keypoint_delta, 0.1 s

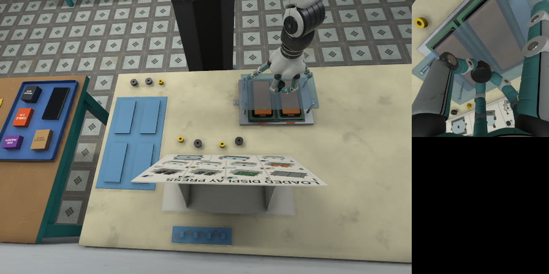R 186 628 450, -1 100 0, -4 0 -100, 26, tips 0 -21 145, 100 -32 140, 13 18 146, -11 16 145, -97 -31 142. Base. Camera 739, -9 92 39, 100 10 0

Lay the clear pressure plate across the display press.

R500515500500500485502500514t501524485i500500500m486480486r514481486l498499499 B500500500
